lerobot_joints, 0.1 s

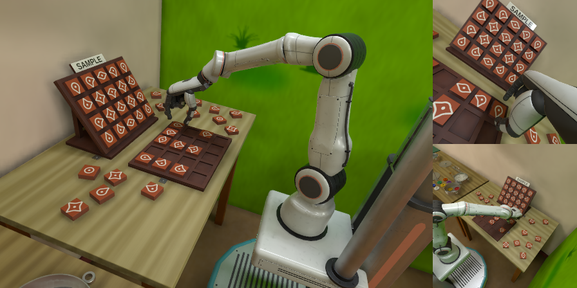R joints 28 7 109 24 37 -61, 616 -202 60, 4 0 -100, 100 -1 4, 32, tips 20 31 176, 21 104 178, 9 63 90, -14 61 80, -31 59 73. Torso joints 327. Base. Camera 229 711 602, 19 -82 -55, -94 -31 14
{"j1.pos": 28.3, "j2.pos": 7.1, "j3.pos": 109.3, "j4.pos": 23.9, "j5.pos": 37.4, "j6.pos": -60.9, "grip.pos": 23, "thumb_x.pos": 20.4, "thumb_y.pos": 30.6, "thumb_z.pos": 176.2, "index_x.pos": 21.0, "index_y.pos": 104.0, "index_z.pos": 178.3, "middle_x.pos": 9.2, "middle_y.pos": 63.0, "middle_z.pos": 90.5, "ring_x.pos": -14.1, "ring_y.pos": 60.6, "ring_z.pos": 80.1, "little_x.pos": -31.0, "little_y.pos": 58.8, "little_z.pos": 72.7, "t1.pos": 326.6, "forward.pos": 0.0, "left.pos": 0.0, "turn_left.pos": 0.0}

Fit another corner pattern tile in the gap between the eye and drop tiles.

{"j1.pos": 28.2, "j2.pos": 6.0, "j3.pos": 107.3, "j4.pos": 20.3, "j5.pos": 40.3, "j6.pos": -58.6, "grip.pos": 26, "thumb_x.pos": 21.4, "thumb_y.pos": 26.8, "thumb_z.pos": 176.2, "index_x.pos": 21.1, "index_y.pos": 106.0, "index_z.pos": 178.3, "middle_x.pos": 9.2, "middle_y.pos": 61.1, "middle_z.pos": 101.5, "ring_x.pos": -14.1, "ring_y.pos": 57.6, "ring_z.pos": 90.1, "little_x.pos": -30.0, "little_y.pos": 55.8, "little_z.pos": 80.7, "t1.pos": 326.6, "forward.pos": 0.0, "left.pos": 0.0, "turn_left.pos": 0.0}
